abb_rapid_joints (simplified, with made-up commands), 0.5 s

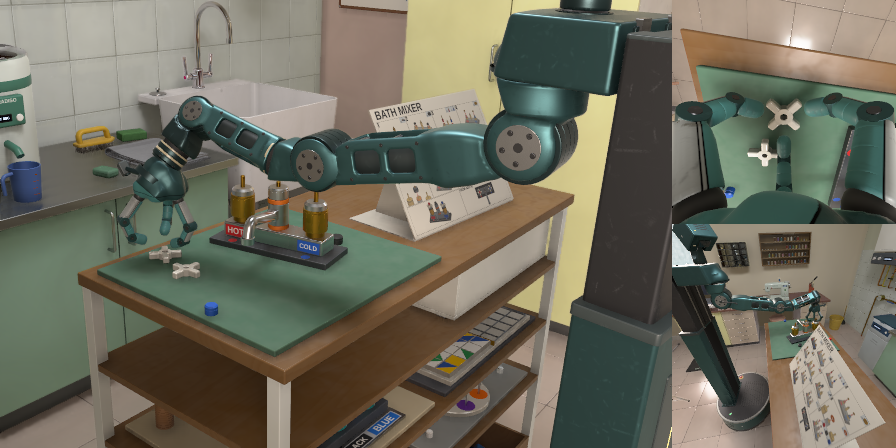R joints -13 69 35 36 -80 118, 695 205 42, 7 3 -100, -26 -96 -4, 51, tips 0 -33 138, 29 17 139, -30 17 139. Torso joints 572. Base. Camera -417 900 568, 65 -68 -35, -71 -70 4
MoveAbsJ [-12.8,69.4,34.7,35.6,-80.2,118.3], v10, fine, tool0;
g_MoveTo 51.2;
Set_thumb [0.0,-33.3,137.9];
Set_index [29.5,17.0,139.4];
Set_middle [-29.7,17.1,138.9];
Set_torso [572.4];
Set_base [0.0,0.0,0.0];

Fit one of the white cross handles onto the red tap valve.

MoveAbsJ [-12.8,68.6,32.8,35.9,-78.0,116.6], v20, fine, tool0;
g_MoveTo 51.6;
Set_thumb [0.0,-33.5,138.0];
Set_index [29.9,17.0,139.6];
Set_middle [-30.1,17.1,139.0];
